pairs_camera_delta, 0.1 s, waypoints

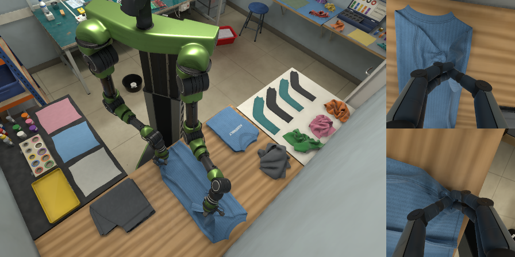R -221 230 1391, -25 65 72, -88 -46 11, 0, tips 0 -6 141, 12 8 144, -12 8 144. L 95 458 1157, 6 64 76, -74 54 -40, 0, tips 0 2 140, 12 -3 143, -12 -7 145. Base. Camera 2160, 7 -54 -84

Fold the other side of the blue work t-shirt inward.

R: position x=+8 y=-3 z=+11 rotation rx=-0.6 ry=-3.6 rz=-1.2 thumb thumb_x=+0 thumb_y=+15 thumb_z=-8 index index_x=+0 index_y=-13 index_z=-6 middle middle_x=+0 middle_y=-12 middle_z=-5 | L: position x=+29 y=-15 z=+28 rotation rx=+0.8 ry=-3.1 rz=-2.0 thumb thumb_x=+0 thumb_y=-12 thumb_z=-7 index index_x=+0 index_y=+9 index_z=-4 middle middle_x=+0 middle_y=+14 middle_z=-7 | base forward=+0 left=+0 turn_left=+0.0
